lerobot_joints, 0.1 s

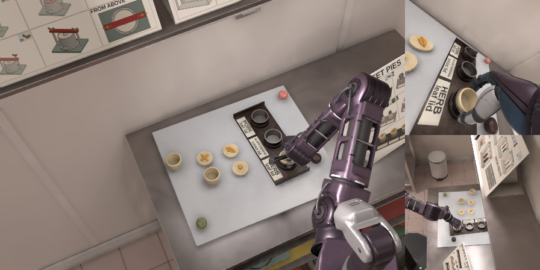R joints 31 120 -88 135 26 -57 139, 171 -501 58, 0 0 -100, 15 -99 0, 58, tips 12 4 105, 20 75 106, 6 75 106, -8 35 52, -18 34 47. Torso joints 684. Base. Camera 239 305 1374, 14 -55 -83, -99 -12 -9
{"j1.pos": 31.0, "j2.pos": 119.6, "j3.pos": -87.9, "j4.pos": 134.5, "j5.pos": 26.0, "j6.pos": -57.2, "j7.pos": 138.5, "grip.pos": 72, "thumb_x.pos": 12.2, "thumb_y.pos": 4.2, "thumb_z.pos": 105.1, "index_x.pos": 19.6, "index_y.pos": 74.7, "index_z.pos": 106.1, "middle_x.pos": 5.6, "middle_y.pos": 75.4, "middle_z.pos": 105.7, "ring_x.pos": -8.1, "ring_y.pos": 35.0, "ring_z.pos": 51.5, "little_x.pos": -18.1, "little_y.pos": 33.6, "little_z.pos": 46.9, "t1.pos": 683.9, "forward.pos": 0.0, "left.pos": 0.0, "turn_left.pos": 0.0}

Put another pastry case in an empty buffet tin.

{"j1.pos": 30.9, "j2.pos": 120.4, "j3.pos": -86.6, "j4.pos": 135.1, "j5.pos": 27.3, "j6.pos": -57.1, "j7.pos": 137.5, "grip.pos": 84, "thumb_x.pos": 12.3, "thumb_y.pos": -0.9, "thumb_z.pos": 104.9, "index_x.pos": 19.6, "index_y.pos": 78.7, "index_z.pos": 105.9, "middle_x.pos": 5.5, "middle_y.pos": 80.6, "middle_z.pos": 105.4, "ring_x.pos": -8.1, "ring_y.pos": 35.0, "ring_z.pos": 53.5, "little_x.pos": -18.1, "little_y.pos": 32.6, "little_z.pos": 48.9, "t1.pos": 684.0, "forward.pos": 0.0, "left.pos": 0.0, "turn_left.pos": 0.0}
